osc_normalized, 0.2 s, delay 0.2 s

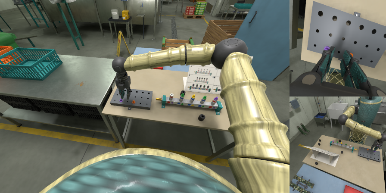R 616 219 68, -1 0 -100, 0 -100 0, 28. Base. Camera 128 12 619, 66 10 -74, 15 -99 0

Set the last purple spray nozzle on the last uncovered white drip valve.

[-0.004, 0.054, -0.030, 0.000, 0.000, 0.000, 0.50, 0.000, 0.000, 0.000]
